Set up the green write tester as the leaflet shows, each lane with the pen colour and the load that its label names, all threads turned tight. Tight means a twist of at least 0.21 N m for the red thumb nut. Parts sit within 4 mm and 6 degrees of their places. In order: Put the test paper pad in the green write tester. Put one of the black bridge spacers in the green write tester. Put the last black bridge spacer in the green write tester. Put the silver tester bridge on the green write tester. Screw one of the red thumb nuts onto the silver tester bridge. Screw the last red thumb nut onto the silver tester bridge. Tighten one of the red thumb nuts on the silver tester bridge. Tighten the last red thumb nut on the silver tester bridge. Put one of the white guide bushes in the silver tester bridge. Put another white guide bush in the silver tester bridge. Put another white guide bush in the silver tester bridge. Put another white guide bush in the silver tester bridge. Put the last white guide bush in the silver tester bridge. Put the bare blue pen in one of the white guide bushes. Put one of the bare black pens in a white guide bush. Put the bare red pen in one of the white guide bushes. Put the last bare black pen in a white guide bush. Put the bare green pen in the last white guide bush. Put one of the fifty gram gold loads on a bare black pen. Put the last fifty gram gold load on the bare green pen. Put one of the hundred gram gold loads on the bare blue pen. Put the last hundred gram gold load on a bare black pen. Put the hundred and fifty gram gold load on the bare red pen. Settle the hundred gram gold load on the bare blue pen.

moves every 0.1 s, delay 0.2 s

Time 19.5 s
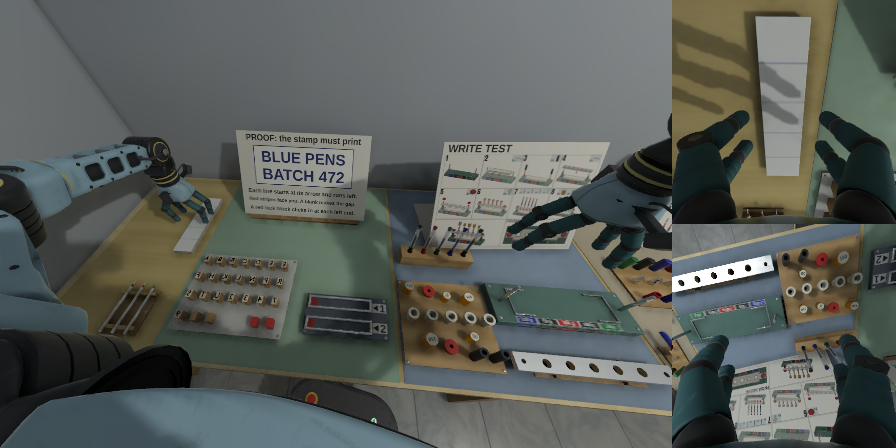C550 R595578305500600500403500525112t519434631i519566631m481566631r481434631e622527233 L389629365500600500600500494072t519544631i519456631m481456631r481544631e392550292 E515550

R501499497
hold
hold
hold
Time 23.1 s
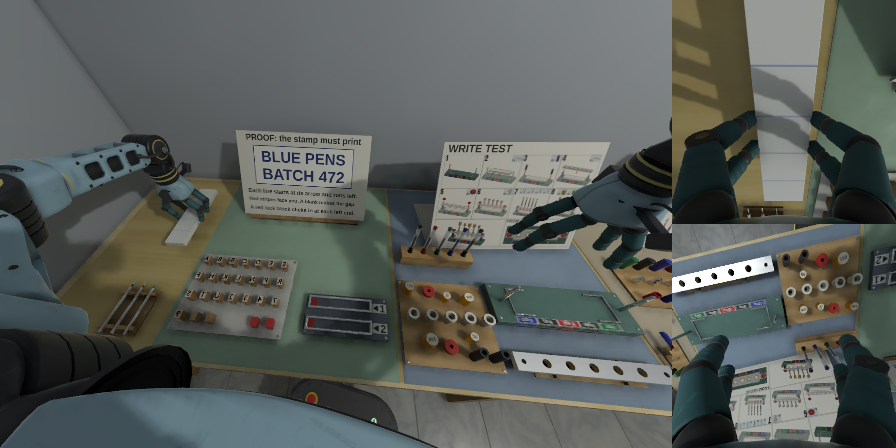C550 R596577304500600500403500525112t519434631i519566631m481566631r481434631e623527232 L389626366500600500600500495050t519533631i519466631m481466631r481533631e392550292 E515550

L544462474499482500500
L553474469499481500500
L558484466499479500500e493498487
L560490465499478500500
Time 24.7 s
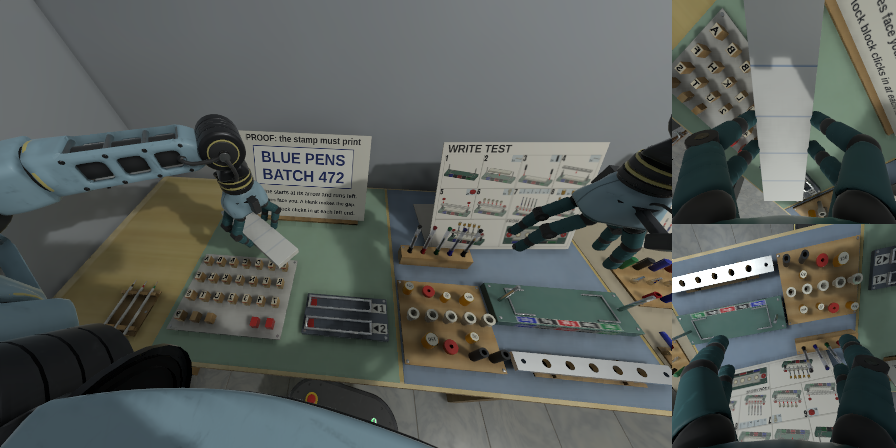C550 R596578304500600500403500525112t519434631i519566631m481566631r481434631e622527233 L456602329499600501563500577050t519533631i519466631m481466631r481533631e391540290 E515550

L561494463499480499500e545479531
L559498465500482499500e549480529
L556505466500484499500e551485527
L545512472499487498500e545491521
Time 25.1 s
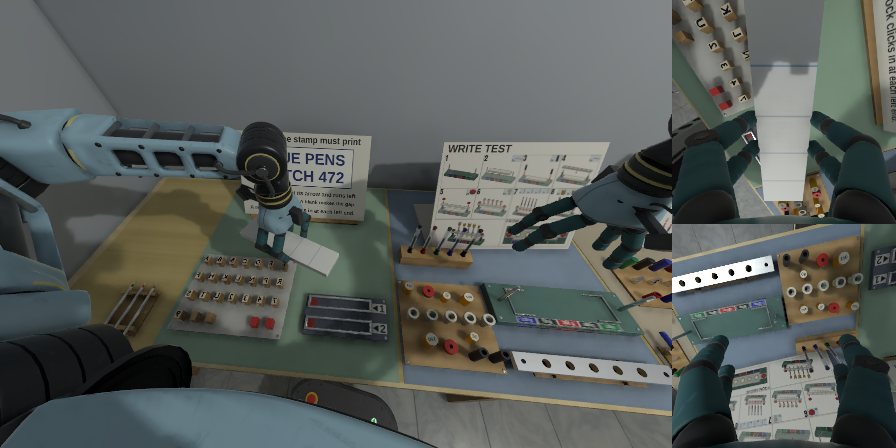C550 R595578304500600500403500525112t519434631i519566631m481566631r481434631e622527233 L476600319499600501542500591050t519533631i519466631m481466631r481533631e403533300 E515550

L529518481499491498500
L514517489
L505512495
L501505498500499499500
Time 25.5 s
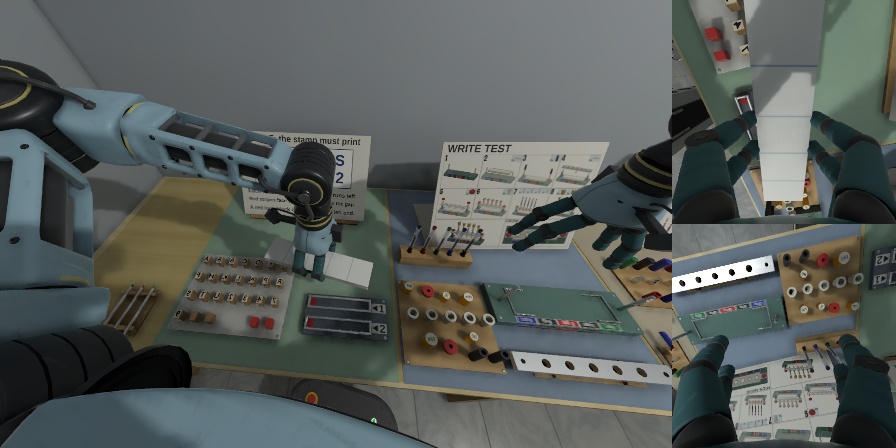C550 R595578304500600500403500525112t519434631i519566631m481566631r481434631e622527233 L492603310499600501527499596050t519533631i519466631m481466631r481533631e418529308 E515550

hold
hold
hold
hold
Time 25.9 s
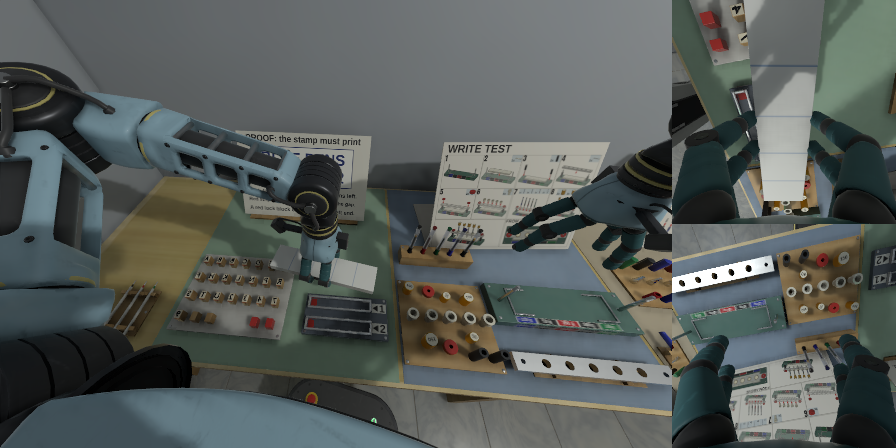C550 R595578304500600500403500525112t519434631i519566631m481566631r481434631e622527233 L493606309500600501525499597050t519533631i519466631m481466631r481533631e420530309 E515550

L499500498
hold
L498499498
hold
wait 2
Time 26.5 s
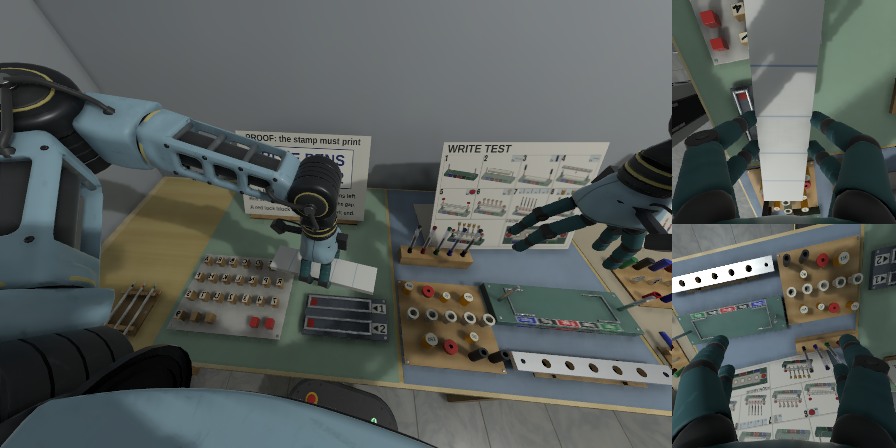C550 R595578304500600500403500525112t519434631i519566631m481566631r481434631e622527233 L493606308500600501525499597050t519533631i519466631m481466631r481533631e420530309 E515550

hold
B500497501
B499491501
B499484502
L502499498 B498477503
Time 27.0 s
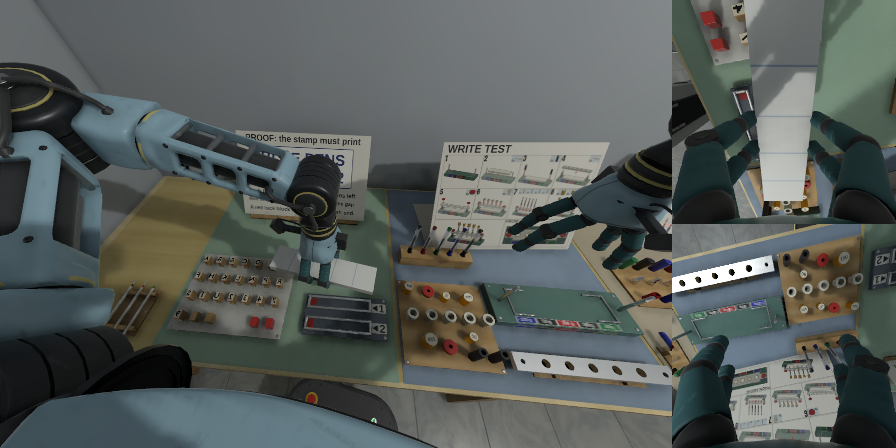C550 R596578304500600500403500525112t519434631i519566631m481566631r481434631e622527232 L493606308500600501525499597050t519533631i519466631m481466631r481533631e420530309 E515550

B498471505
B497465506
B497460507
B497454507
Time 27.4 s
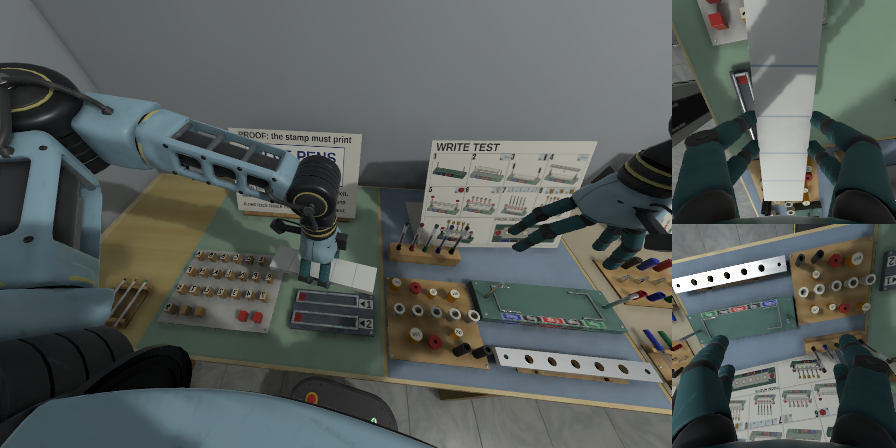C550 R596578304500600500403500525112t519434631i519566631m481566631r481434631e621527233 L493606308500600501525499597050t519533631i519466631m481466631r481533631e418530309 E515550

B497449508
B496444508
B495440509
B495437510
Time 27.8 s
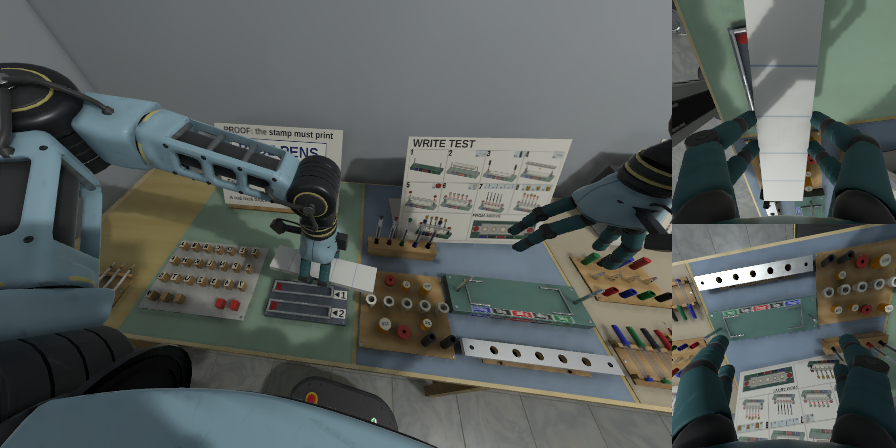C550 R596578304500600500403500525112t519434631i519566631m481566631r481434631e620527233 L493606308500600501525499597050t519533631i519466631m481466631r481533631e417530310 E515550

B496434511
B496432511
B495430511
B495429511
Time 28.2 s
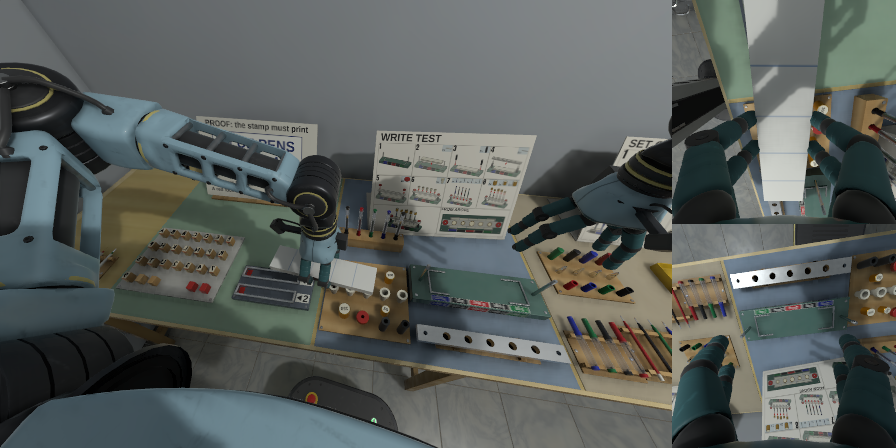C550 R596578304500600500403500525112t519434631i519566631m481566631r481434631e619527233 L493606309500600501525499597050t519533631i519466631m481466631r481533631e417530310 E515550

B495428511
B495428511
B495429511
B496431511
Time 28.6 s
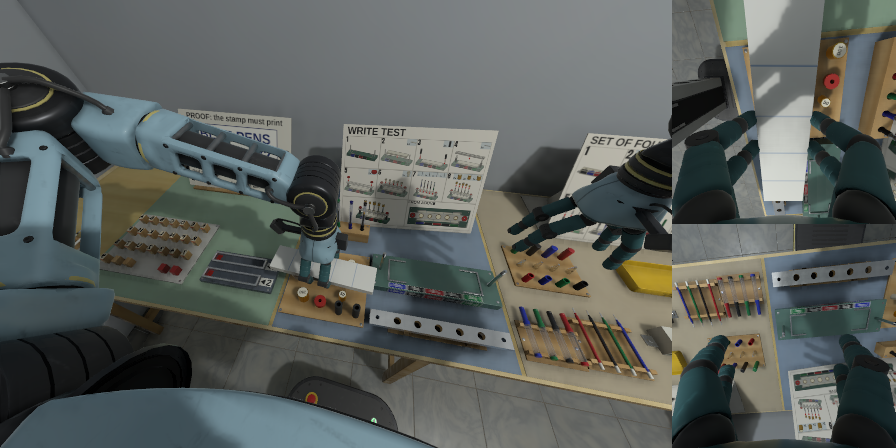C550 R595578304500600500403500525112t519434631i519566631m481566631r481434631e619527233 L493606308500600501525499597050t519533631i519466631m481466631r481533631e416530310 E515550

B496434510
B495436510
B495439510
B496443509
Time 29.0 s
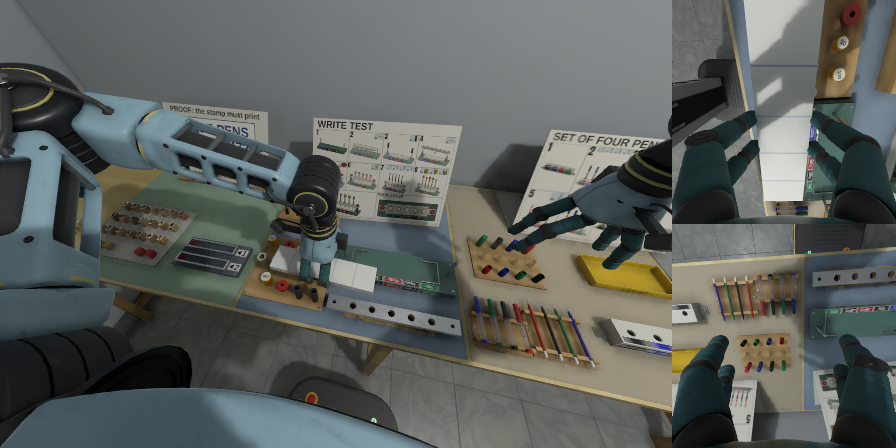C550 R595578304500600500403500525112t519434631i519566631m481566631r481434631e619527233 L493606309500600501525499597050t519533631i519466631m481466631r481533631e416530310 E515550

B497448508
B497452507
B497458507
B497464506
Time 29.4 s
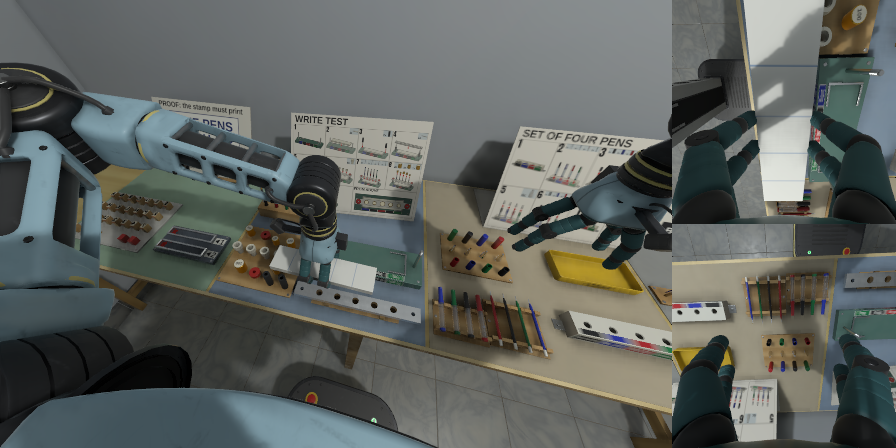C550 R595578305500600500403500525112t519434631i519566631m481566631r481434631e619527233 L493606309500600501525499597050t519533631i519466631m481466631r481533631e417530310 E515550

B498469505
B498475504
B498482503
B499489501
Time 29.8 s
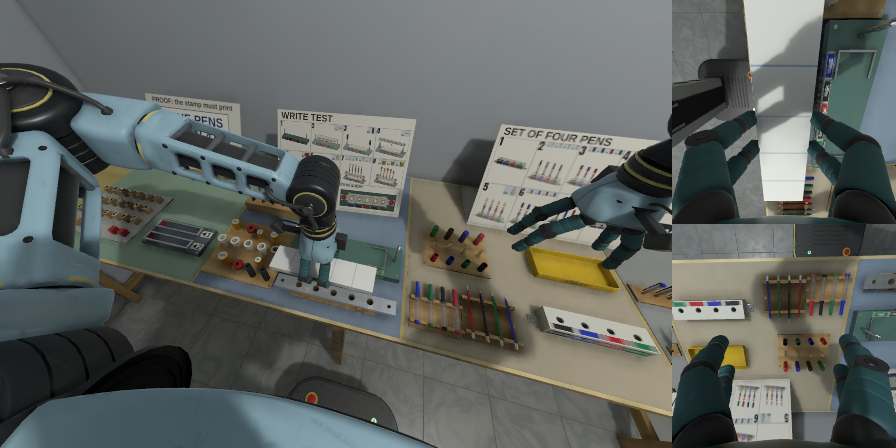C550 R595578305500600500403500525112t519434631i519566631m481566631r481434631e620527233 L493606309500600501525499597050t519533631i519466631m481466631r481533631e418530310 E515550

hold
hold
hold
L500493501
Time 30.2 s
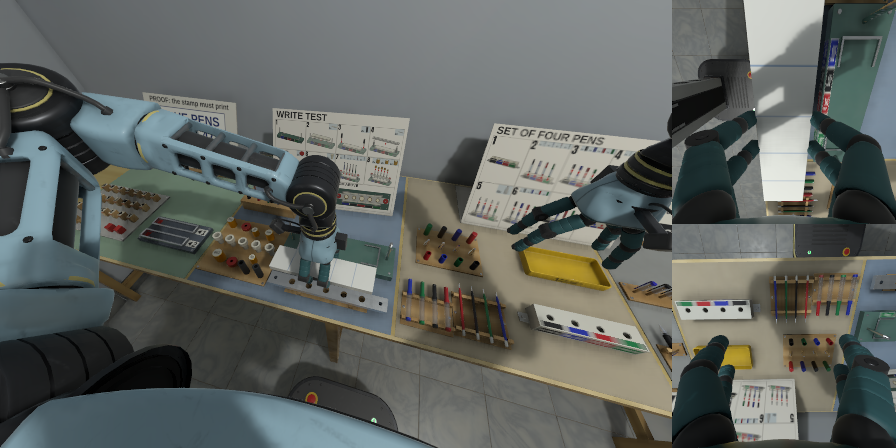C550 R595578305500600500403500525112t519434631i519566631m481566631r481434631e621527233 L493606309500600501525499597050t519533631i519466631m481466631r481533631e419530309 E515550

L502488505
L506492519
L509503533
L512516544
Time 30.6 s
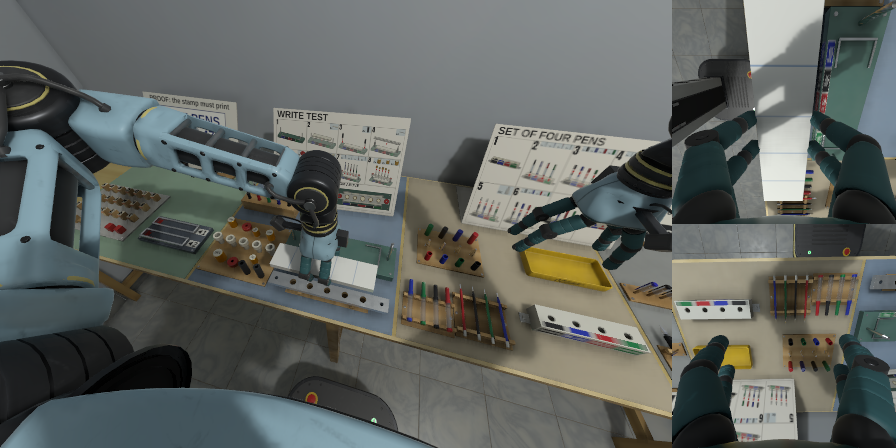C550 R595578304500600500403500525112t519434631i519566631m481566631r481434631e622527233 L493604310500600501525499597050t519533631i519466631m481466631r481533631e419529309 E515550

L513524548
L513530550
L513533548501499499500
L511535543
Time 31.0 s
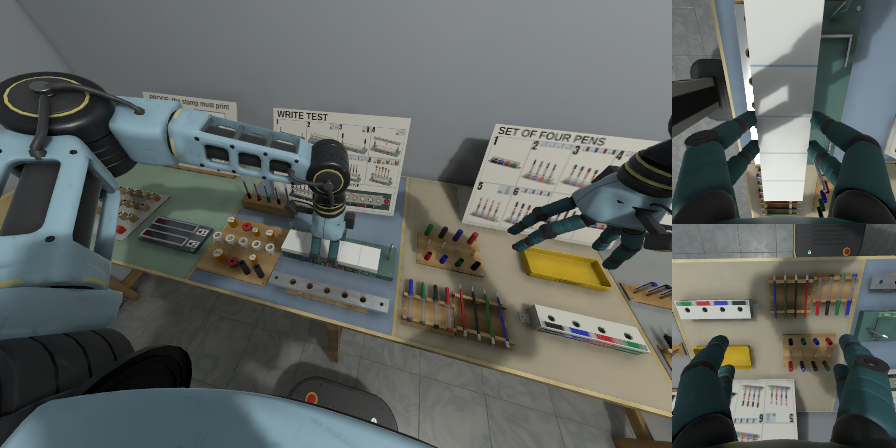C550 R595578304500600500403500525112t519434631i519566631m481566631r481434631e622527232 L497609324500600500525500597050t519533631i519466631m481466631r481533631e424532311 E515550

L510535536
L506531524501500500500e518516506
L503525513e513512504
L500516504e507506502
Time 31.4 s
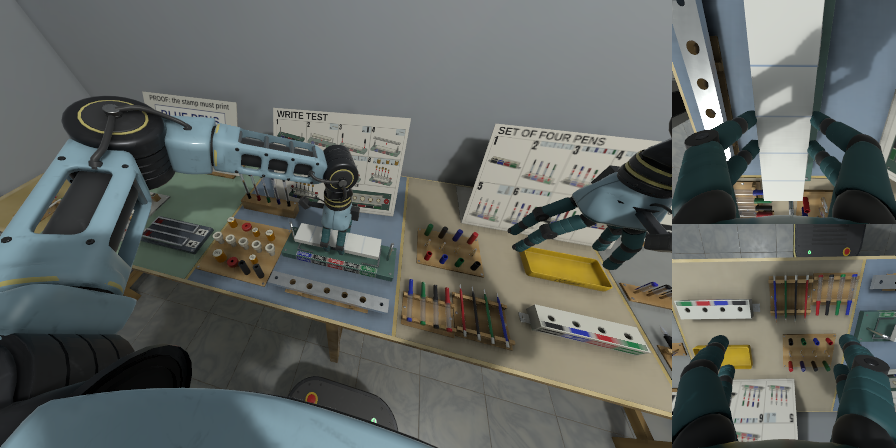C550 R595578304500600500403500525112t519434631i519566631m481566631r481434631e622527232 L501620338500600499525501597050t519533631i519466631m481466631r481533631e431540315 E515550

hold
L499502499
hold
hold
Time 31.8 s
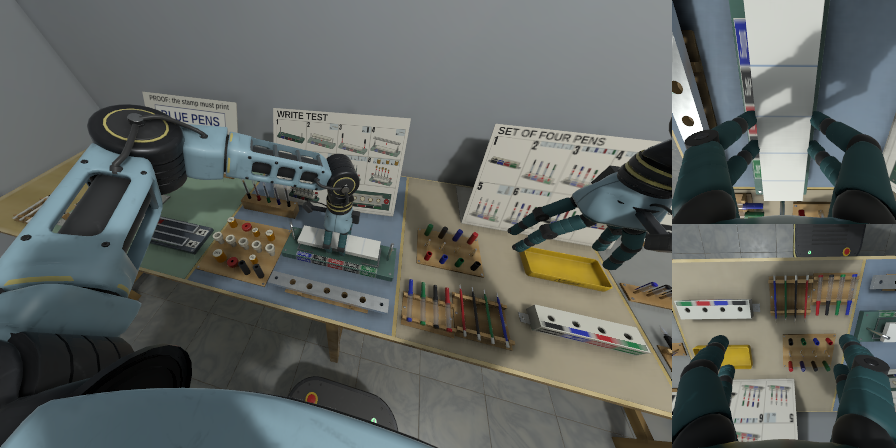C550 R595578304500600500403500525112t519434631i519566631m481566631r481434631e622527232 L502626340500600500525500597050t519533631i519466631m481466631r481533631e434542316 E515550

L500505499
L501510498500500499500
L500513498
L500511499
L499510499
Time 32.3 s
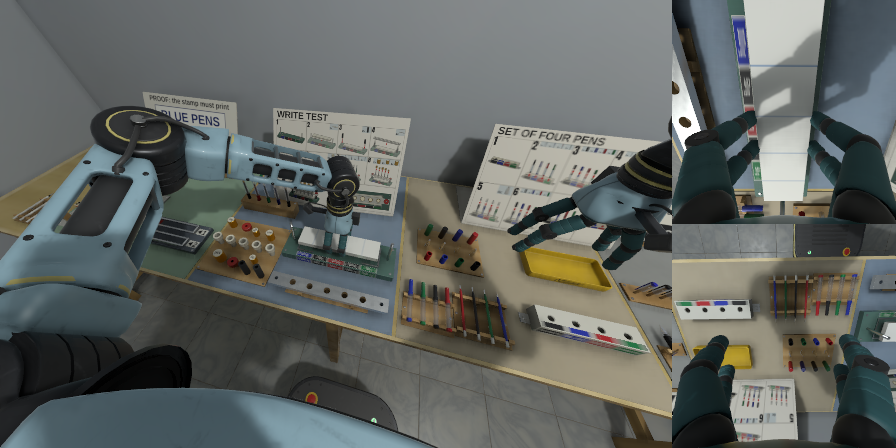C550 R595578304500600500403500525112t519434631i519566631m481566631r481434631e622527232 L502627340500600500525500597050t519533631i519466631m481466631r481533631e435543316 E515550

L500508499
L499505499
hold
L499502499
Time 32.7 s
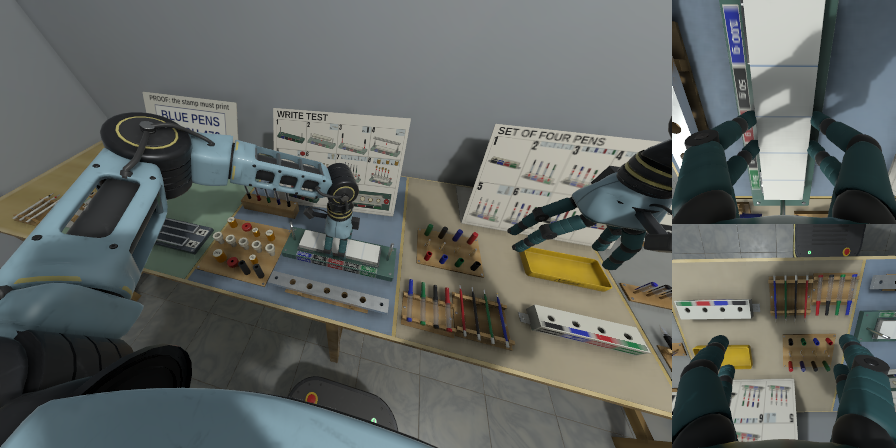C550 R595578304500600500403500525112t519434631i519566631m481566631r481434631e622527232 L502631340501600500525500597050t519533630i519466631m481466631r481533631e435545316 E515550

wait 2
L499496499
L499490499
L499484499
L499482499
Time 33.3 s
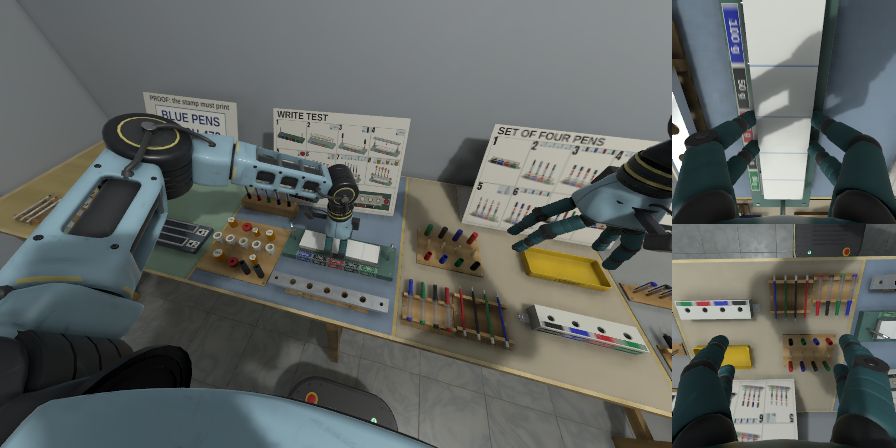C550 R595578304500600500403500525112t519434631i519566631m481566631r481434631e622527233 L502631340500600500525500597050t519533630i519466631m481466631r481533631e436545317 E515550

L499487498
L499492499
hold
hold
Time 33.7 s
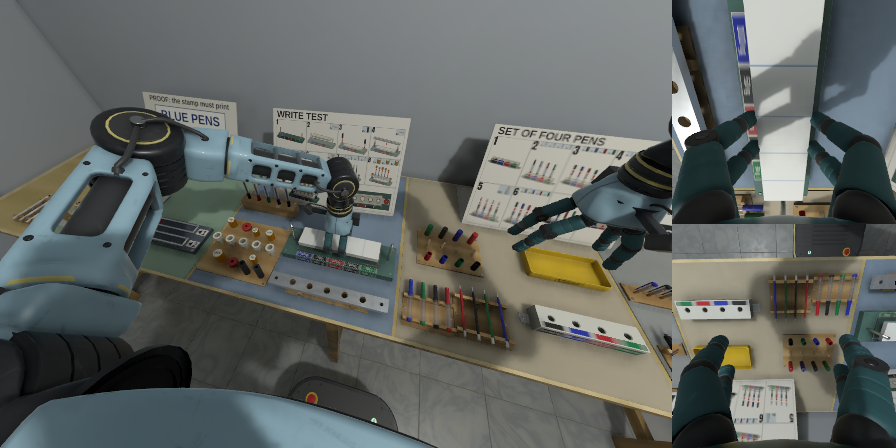C550 R595578304500600500403500525112t519434631i519566631m481566631r481434631e622527232 L502627339501600500525500597050t519533630i519466631m481466631r481533631e434543316 E515550

hold
hold
L499505499
L499511499499500500500
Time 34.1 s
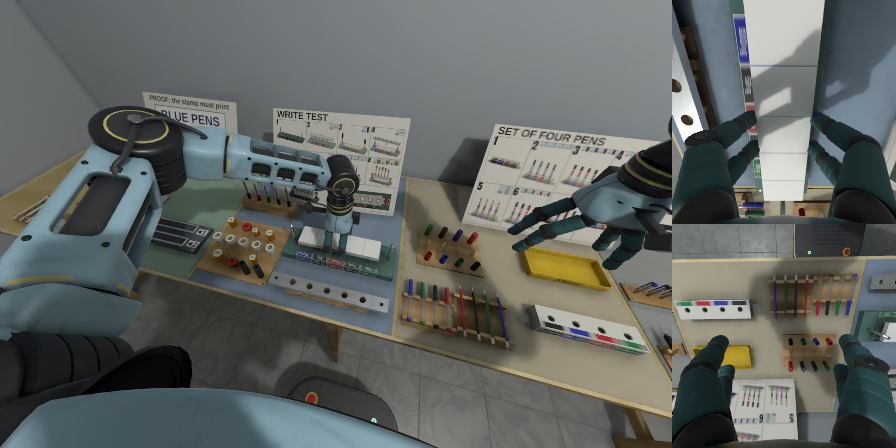C550 R595578304500600500403500525112t519434631i519566631m481566631r481434631e622527232 L502626340501600500525500597050t519533630i519466631m481466631r481533631e434543316 E515550

L499516499
L499516499
L499512499
hold
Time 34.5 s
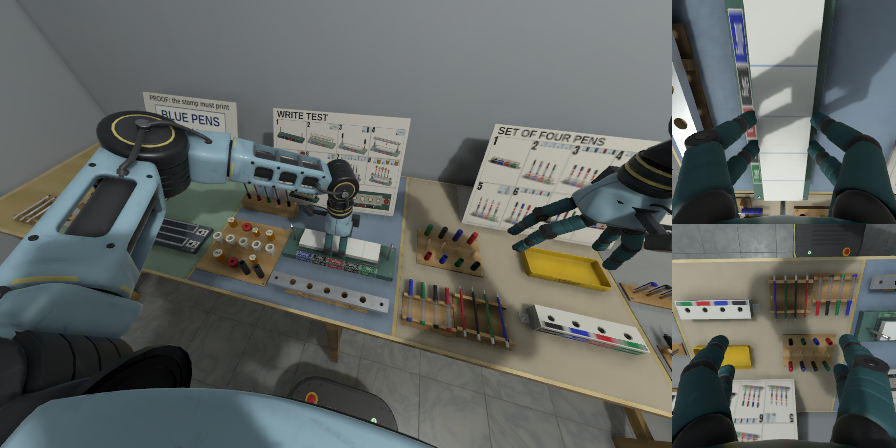C550 R595578304500600500403500525112t519434631i519566631m481566631r481434631e622527232 L502630340501600499525501597050t519533630i519466631m481466631r481533631e435544316 E515550

hold
hold
Lt500491499i500515497m500514497r500486497
Lt500497500i500505500m500505500r500495500
Lt500501500i500499500m500499500r500501500
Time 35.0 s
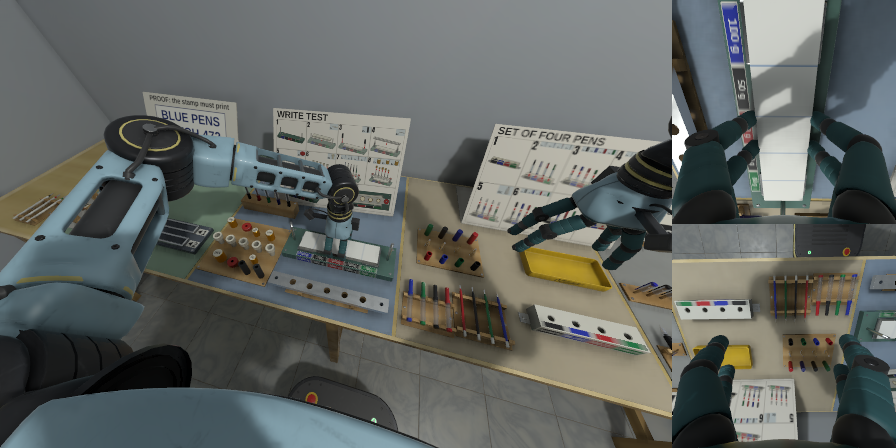C550 R595578304500600500403500525112t519434631i519566631m481566631r481434631e622527232 L502632340501600499525501597050t519533630i519466631m481466631r481533631e435546317 E515550

Lt500503500i500497500m500497500r500503500
Lt500505500i500495500m500495500r500505500
Lt500507500i500493500m500493500r500507500
Li500495500m500495500
Lt500503500i500498500m500498500r500503500
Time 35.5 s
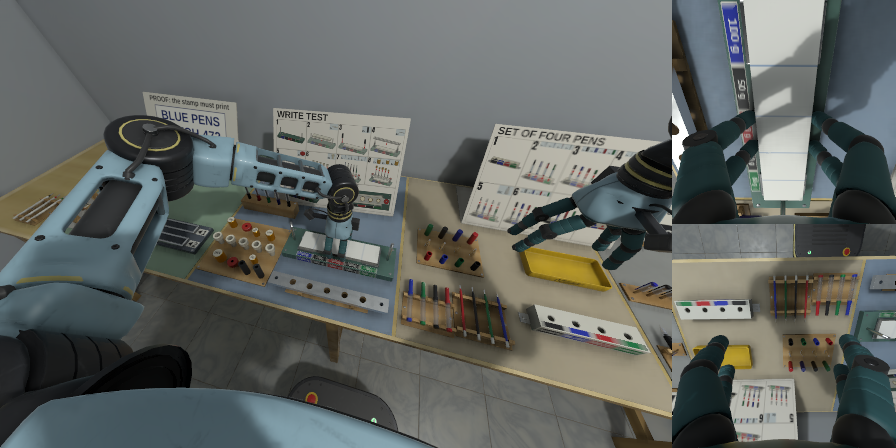C550 R595578304500600500403500525112t519434631i519566631m481566631r481434631e622527232 L502632340501600499525501597057t519536631i519463631m481463631r481536631e435546317 E515550

L499498499
L499491499
L496482498
L485473493
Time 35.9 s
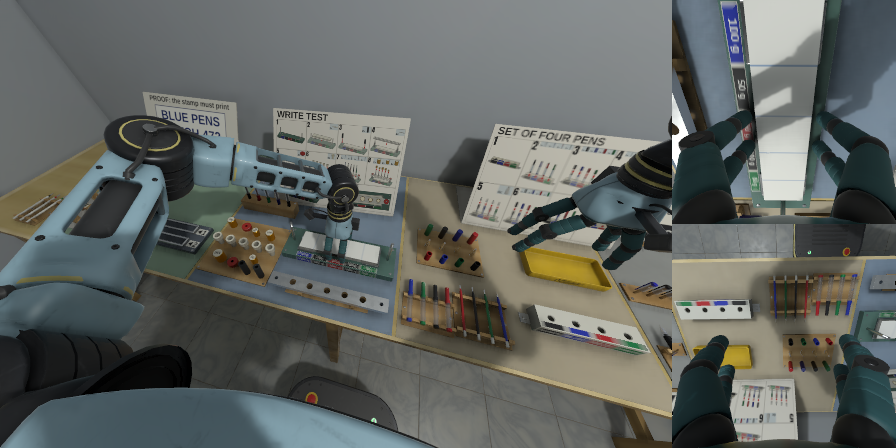C550 R595578304500600500403500525112t519434631i519566631m481566631r481434631e622527232 L502632340501600499525501597066t519541631i519459631m481459631r481541631e435546317 E515550

L470468487
L454471481
L443476477500500501500e445484479
L437482474e440490473
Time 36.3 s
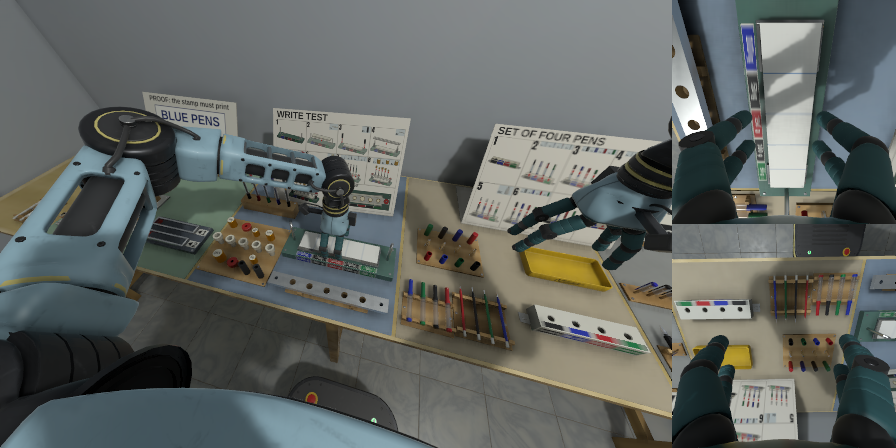C550 R595578304500600500403500525112t519434631i519566631m481566631r481434631e622527232 L498625338501600499525500597066t519541631i519459631m481459631r481541631e430542315 E515550

L435485473e439495467
L434487472e437503460
L434489472
L438496473e443523451
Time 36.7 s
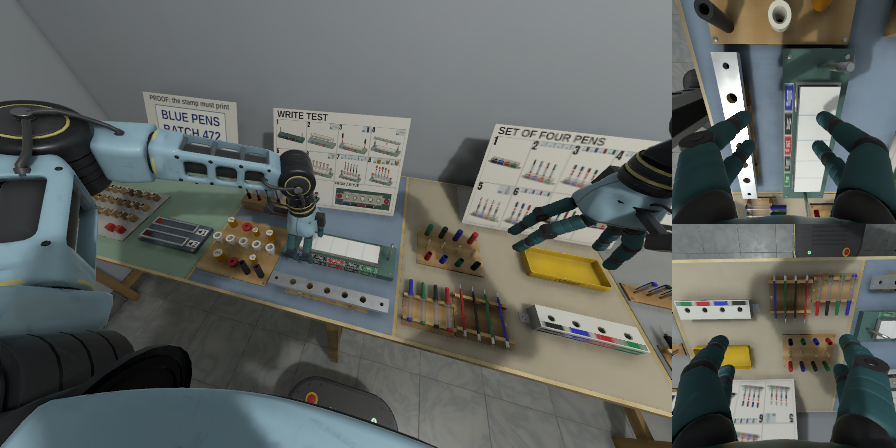C550 R595578304500600500403500525112t519434631i519566631m481566631r481434631e622527232 L480618330501600500525500597066t519541631i519459631m481459631r481541631e410538307 E515550

L444505475
L460514482
L477520489
L490516495
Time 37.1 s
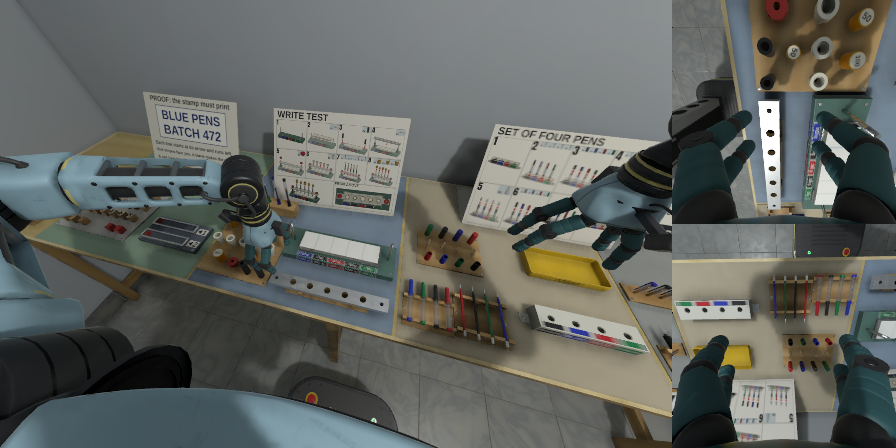C550 R596578304500600500403500525112t519434631i519566631m481566631r481434631e622527233 L459616322501600500525500597066t519541631i519459631m481459631r481541631e391544290 E515550

L497509498500499501500
hold
hold
hold
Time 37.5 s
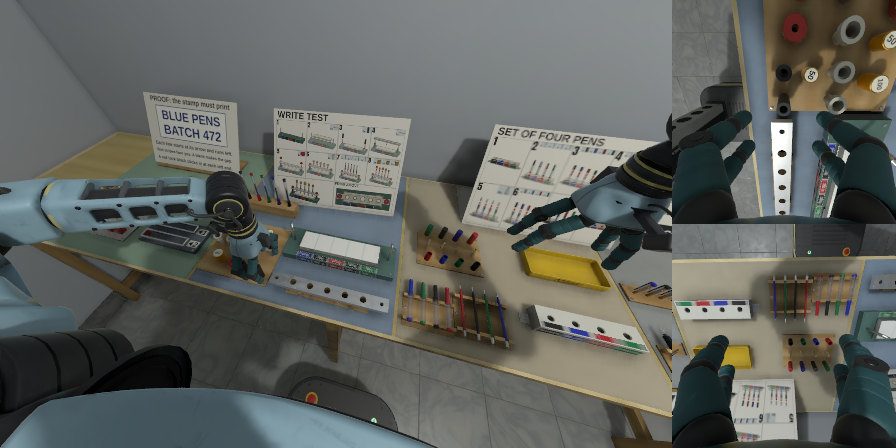C550 R596578305500600500403500525112t519434631i519566631m481566631r481434631e622527233 L453621319500600499525501597066t519541631i519459631m481459631r481541631e387548286 E515550

hold
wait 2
L501500500
hold
hold
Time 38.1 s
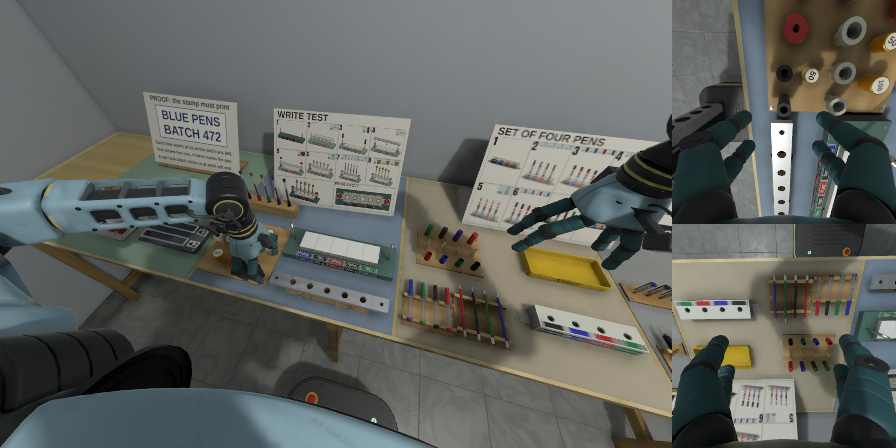C550 R596578304500600500403500525112t519434631i519566631m481566631r481434631e622527233 L453621319500600500524500597066t519541631i519459631m481459631r481541631e387548286 E515550

hold
Lt500493501i500506500m500506500r500494500
Lt500487501i500512500m500512500r500488500
Lt500488500r500488500
Lt500489500i500512500m500512500r500488500
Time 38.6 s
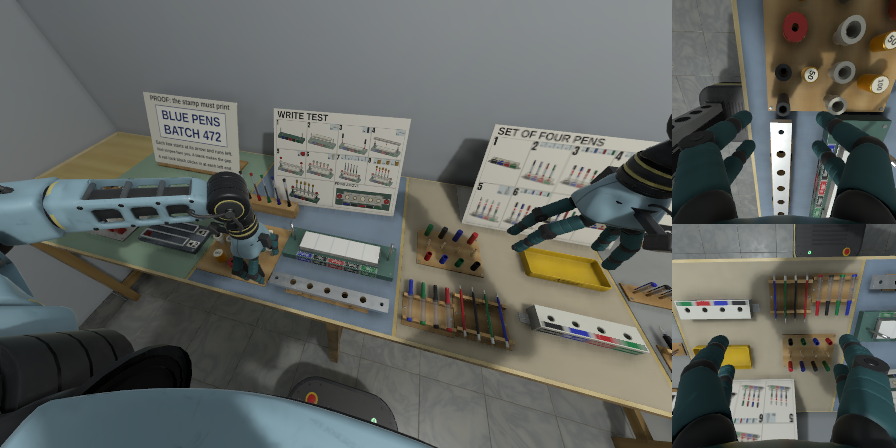C550 R596578304500600500403500525112t519434631i519566631m481566631r481434631e622527233 L454621319500600500524500597064t519540631i519460631m481460631r481540631e387548286 E515550

Lt500494500i500505500m500506500r500495500
Lt500496500i500506500m500506500r500495500
Lt500497499i500505499m500505499r500495499
Lt500493498i500512497m500511497r500488497
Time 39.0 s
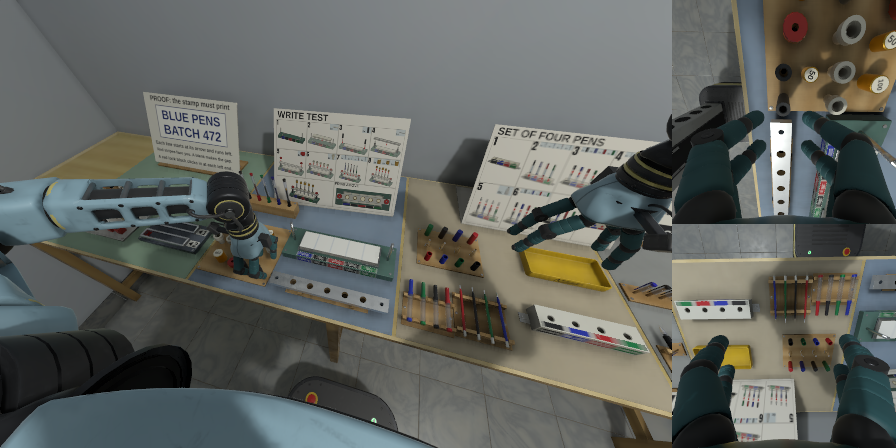C550 R596578304500600500403500525112t519434631i519566631m481566631r481434631e622527233 L454621319500600500524500597037t519526631i519472631m481473632r481527631e387548286 E515550

L500501499t500500499i500501500m500501500r500499500
L499508498500501500500t500502501
L499516498
L499521498501501500500
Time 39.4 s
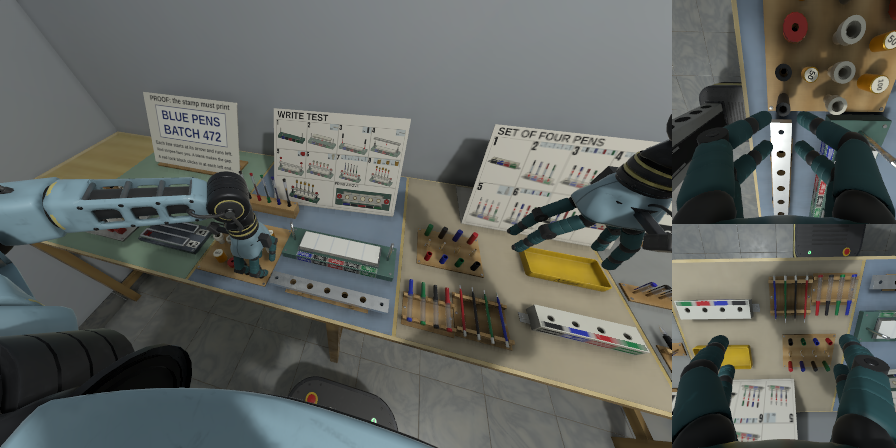C550 R596578304500600500403500525112t519434631i519566631m481566631r481434631e622527233 L454621319500600500524500597024t519521630i519480630m481480630r481520630e387548286 E515550

L499521499
L500515499
hold
L500502499
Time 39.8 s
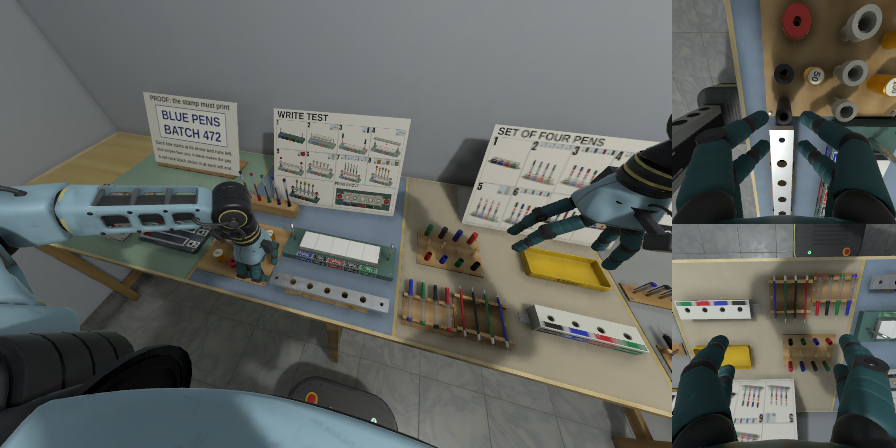C550 R596578304500600500403500525112t519434631i519566631m481566631r481434631e622527233 L454627319500600500525500597032t519524631i519476631m481477631r481524631e388549287 E515550

hold
hold
Lt500494500i500505500m500506500r500495500
hold
Lt500494500i500505500r500495500
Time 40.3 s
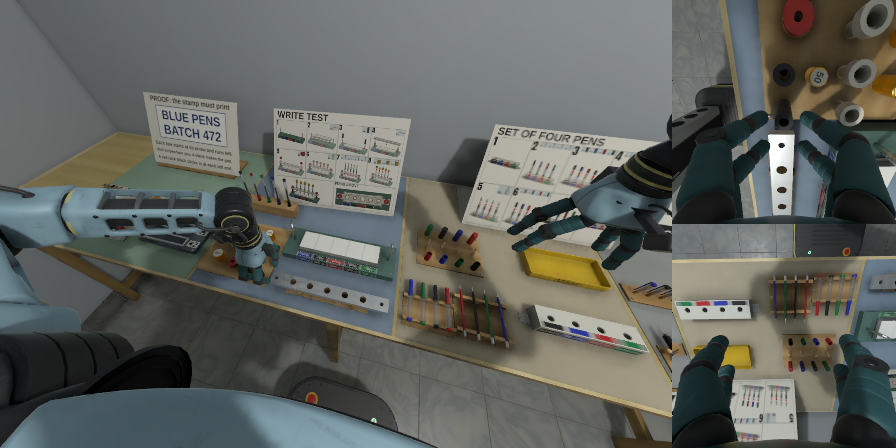C550 R596578304500600500403500525112t519434631i519566631m481566631r481434631e622527233 L454629319500600500525500597032t519524631i519476631m481476631r481524631e388549288 E515550

Lt500494500i500505500m500506500r500495500
Lt500494500i500505500m500506500r500495500
Lt500494500i500505500m500506500r500495500
Lt500499500i500501500m500506500r500495500
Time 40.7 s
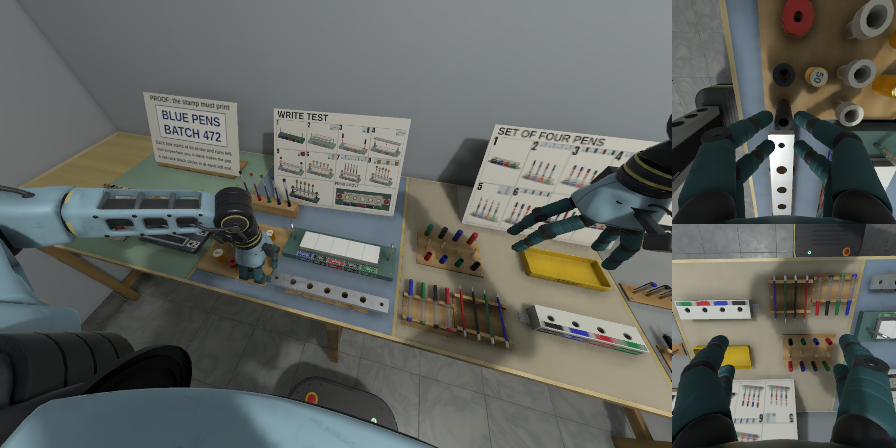C550 R596578304500600500403500525112t519434631i519566631m481566631r481434631e622527233 L454629319500600500525500597019t519517631i519481631m481483631r481518631e388549288 E515550

Lm500506500r500495500
Lt500500499m500506500r500495500
Lm500506500r500495500
Lr500495500
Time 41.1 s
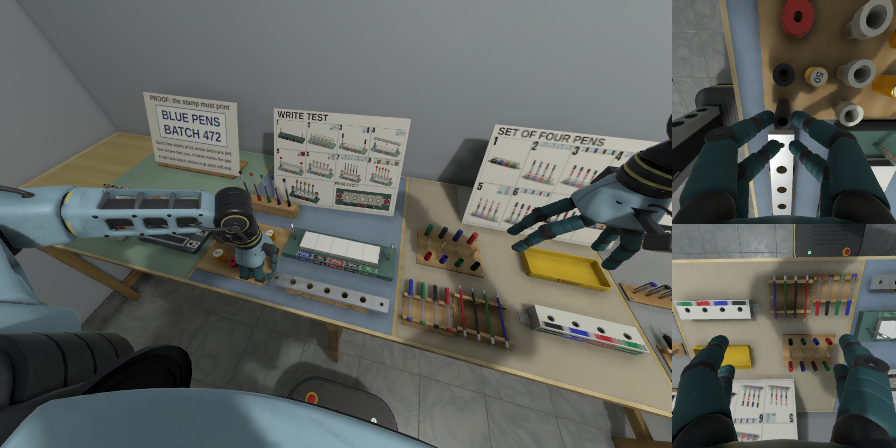C550 R596578304500600500403500525112t519434631i519566631m481566631r481434631e622527233 L454629319500600500525500597016t519515632i519483632m481490631r481513631e388549288 E515550

Lr500495500
Lt500497499i500505498m500504498r500497498
Lt500494498i500510497m500509496r500493496
Lm500508496
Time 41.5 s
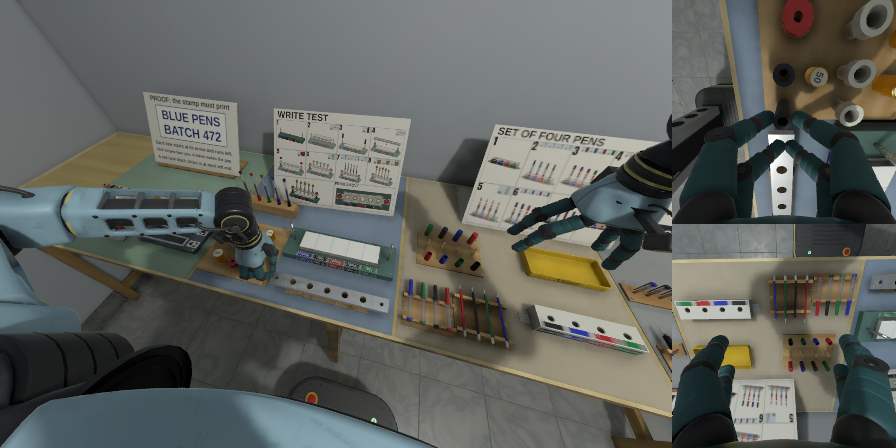C550 R596578304500600500403500525112t519434631i519566631m481566631r481434631e622527233 L454629319500600500525500597016t519515631i519483632m481494632r481508632e388549288 E515550

Lm500508496
L500495499r500493497
L500488499t500494498
L500479499i500509497m500508496
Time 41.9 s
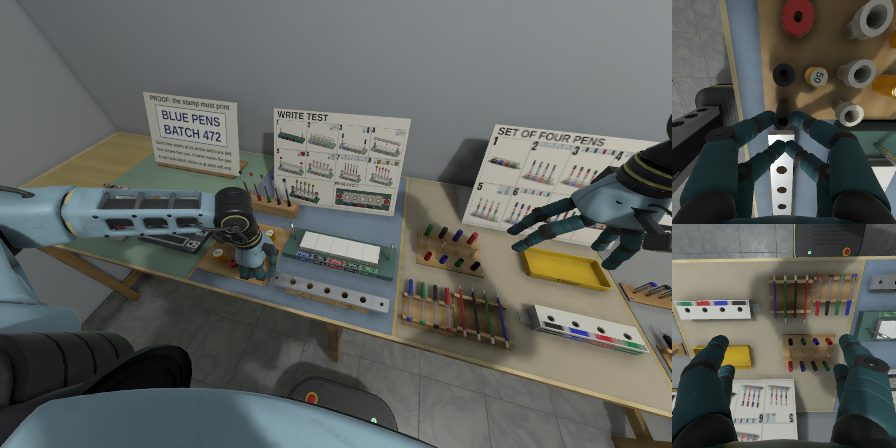C550 R596578304500600500403500525112t519434631i519566631m481566631r481434631e622527233 L454629319500600500525500597013t519514631i519484631m481496631r481508631e388549288 E515550

L500471499r500492497
L503466504t500493497i500510496m500509495r500491496
L510461513t500492497i500512495m500511495r500489495
L518460524t500491497i500514495m500512494r500488495
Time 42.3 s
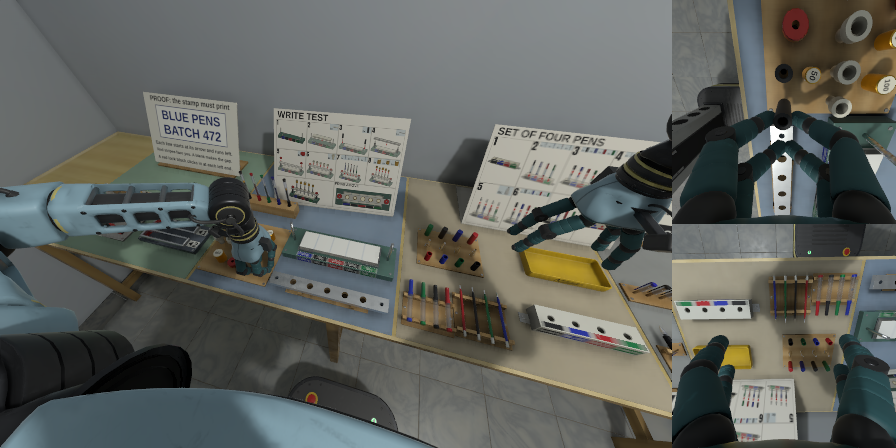C550 R596578304500600500403500525112t519434631i519566631m481566631r481434631e622527233 L454622319500600501525499597013t519514631i519484631m481496631r481508631e387549286 E515550

L526461533t500491497i500516494m500514493r500486494
L531464539t500490496i500517493m500515492r500485493
L534467543
L534472543
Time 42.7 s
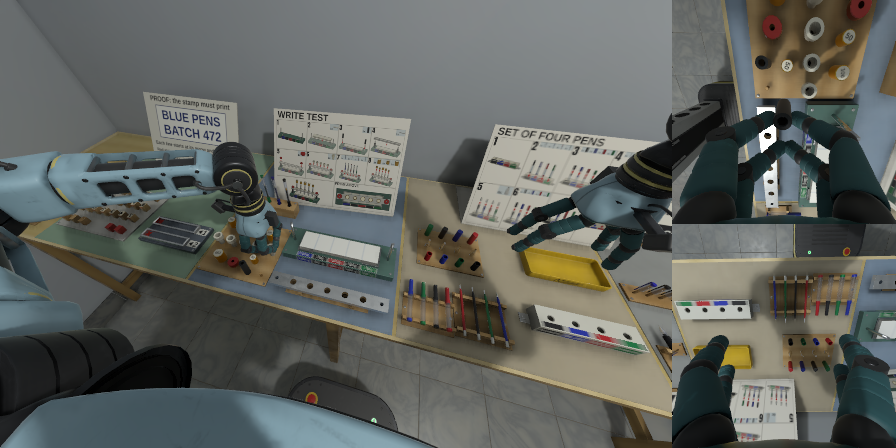C550 R596578305500600500403500525112t519434631i519566631m481566631r481434631e622527233 L460610327500600500525500597012t519513631i519485631m481496631r481507631e391544291 E515550

L534479542
L528490535
L518503523
L508510512
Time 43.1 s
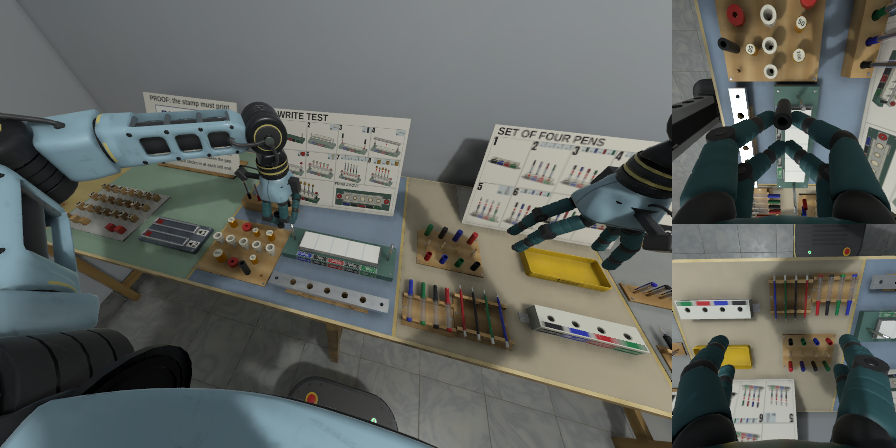C550 R595578304500600500403500525112t519434631i519566631m481566631r481434631e622527233 L470601342500600499525501597012t519513631i519485631m481496631r481507631e403538302 E515550

L502509504
hold
hold
hold
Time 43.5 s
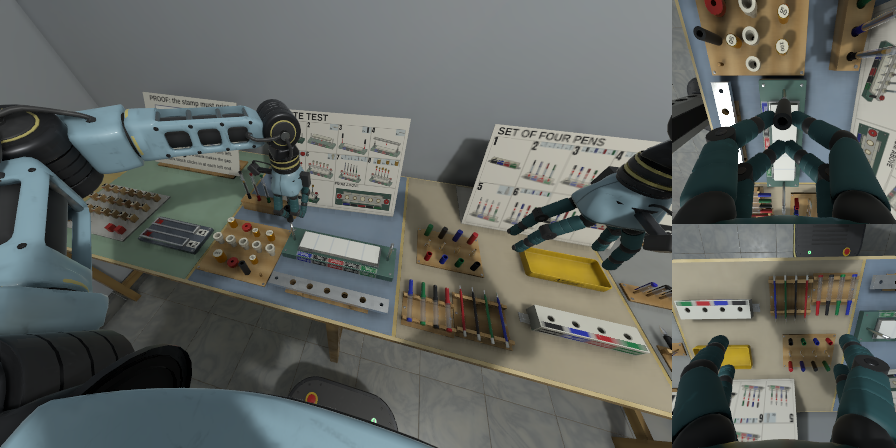C550 R595578304500600500403500525112t519434631i519566631m481566631r481434631e622527232 L474603346500600500525500597012t519513631i519485631m481496631r481507631e409538306 E515550

hold
L499503500499500501500
L499506500497500502500
L499512501
L500517501498500501500
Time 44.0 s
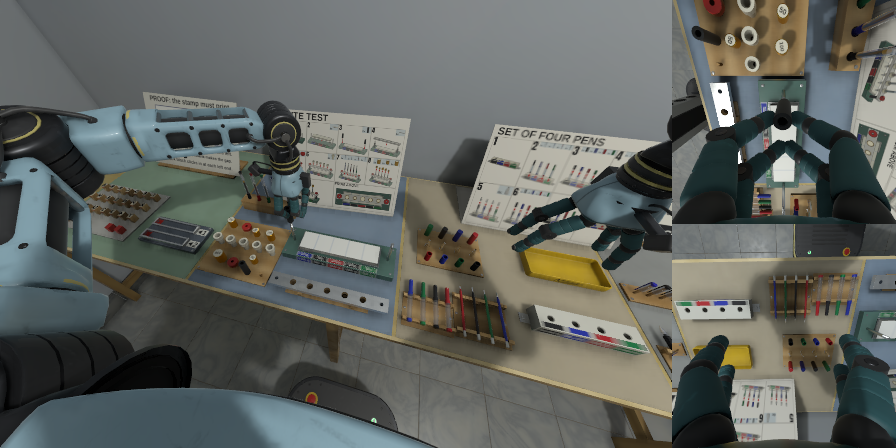C550 R595578304500600500403500525112t519434631i519566631m481566631r481434631e622527232 L474604347499600500525500597012t519513631i519485631m481496631r481507631e409539306 E515550

L500522500
L499526499
L499528499e504507503
L499529499
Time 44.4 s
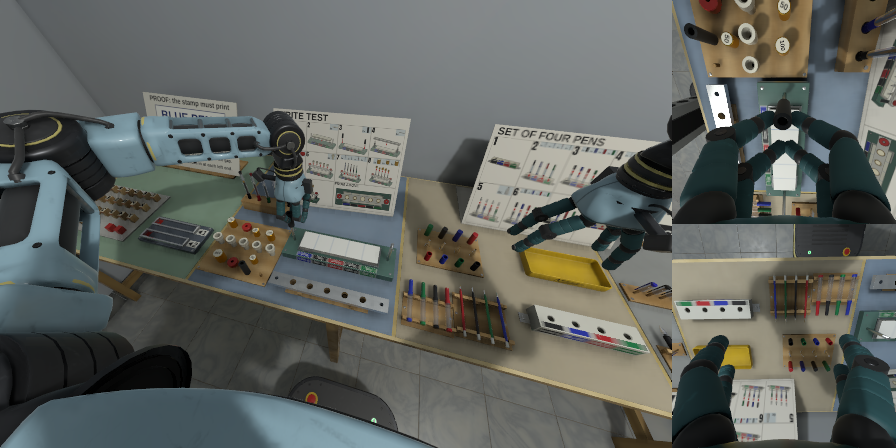C550 R595578304500600500403500525112t519434631i519566631m481566631r481434631e622527232 L474610347498600497525503597012t519513631i519485631m481496631r481507631e411540308 E515550

L500528499
L499527499
L499522500
L499517500
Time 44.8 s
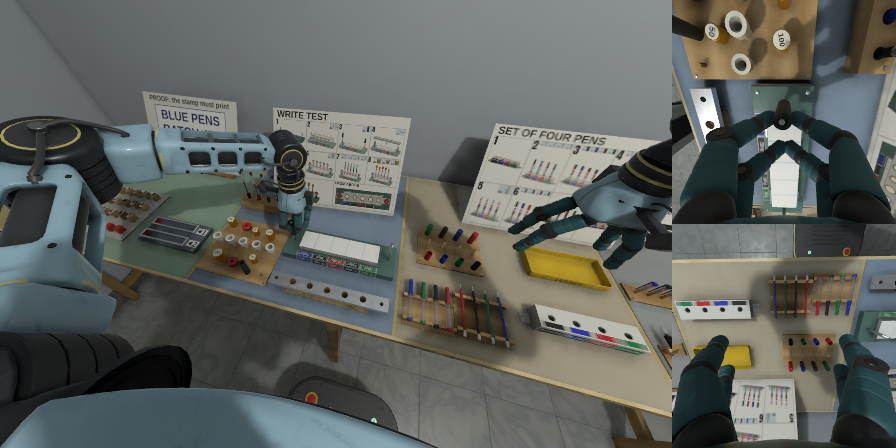C550 R595577304500600500403500525112t519434631i519566631m481566631r481434631e622527233 L474619347498600497525503597012t519513631i519485631m481496631r481507631e412542309 E515550

L500510500
hold
hold
hold
